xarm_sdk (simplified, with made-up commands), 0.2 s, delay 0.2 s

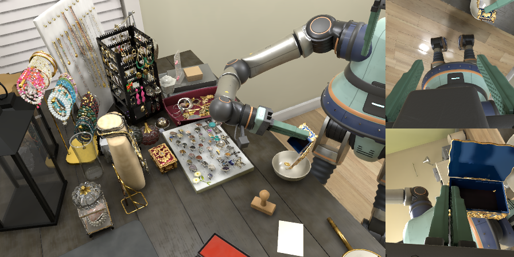R 405 -121 145, -39 88 -26, -21 -36 -91, 2. L 348 7 392, 0 0 -100, 0 -100 0, 80. Camera 1094 92 775, -57 -50 -65, -61 79 -7
right.set_servo_cartesian([405.0, -121.1, 144.8, -106.2, 18.9, 18.5])
right.set_gripper_position(25)
left.set_servo_cartesian([347.7, 6.6, 391.6, 180.0, 0.0, 0.0])
left.set_gripper_position(850)

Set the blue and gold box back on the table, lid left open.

right.set_servo_cartesian([383.3, -115.3, 155.3, -115.7, 4.4, 15.5])
right.set_gripper_position(0)
left.set_servo_cartesian([347.5, 6.5, 391.7, 180.0, 0.0, 0.0])
